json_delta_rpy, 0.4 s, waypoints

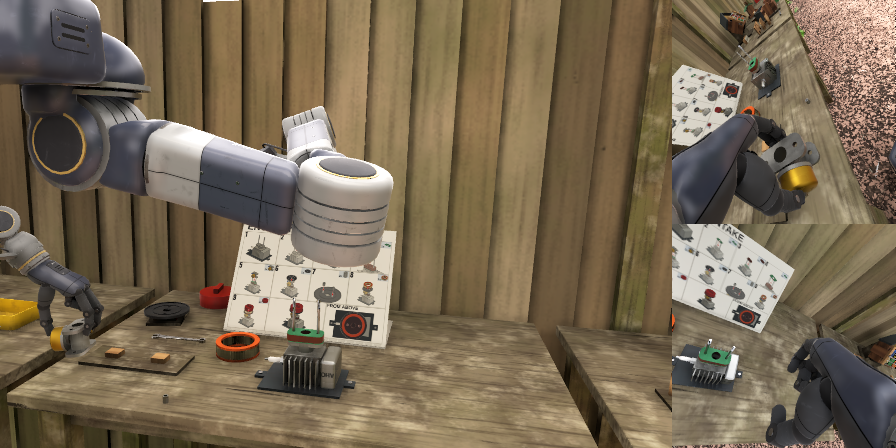R 433 -431 313, 0 0 -100, 94 -34 0, 28, tips 16 17 107, 16 77 107, 6 43 74, -10 40 66, -22 39 60. L 416 90 122, 2 -6 -100, -23 97 -6, 57, tips 15 -9 124, 24 -81 125, 6 -81 125, -10 -42 57, -22 -41 51. Base. Camera -464 -588 533, 97 17 -18, 18 -98 3

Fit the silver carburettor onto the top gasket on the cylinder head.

{"right": {"position": {"x": 0.2, "y": -0.2, "z": 0.0}, "thumb": {"thumb_x": 0.0, "thumb_y": 0.4, "thumb_z": -0.1}, "index": {"index_x": -0.1, "index_y": -0.1, "index_z": 0.0}, "middle": {"middle_x": 0.0, "middle_y": 0.0, "middle_z": -0.1}, "ring": {"ring_x": -0.1, "ring_y": 0.2, "ring_z": -0.5}, "little": {"little_x": 0.4, "little_y": 0.0, "little_z": -0.6}}, "left": {"position": {"x": 0.0, "y": -0.2, "z": 14.5}, "rotation": {"roll": 0.0, "pitch": 0.0, "yaw": 6.6}, "grip": 0.44, "thumb": {"thumb_x": 3.0, "thumb_y": -29.0, "thumb_z": -5.0}, "index": {"index_x": -1.4, "index_y": 13.2, "index_z": -1.5}, "middle": {"middle_x": -0.2, "middle_y": 12.7, "middle_z": -2.7}, "ring": {"ring_x": -1.0, "ring_y": -0.9, "ring_z": -0.9}, "little": {"little_x": 0.3, "little_y": -0.1, "little_z": -0.3}}, "base": {"forward": 0.2, "left": -0.1, "turn_left": 0.0}}
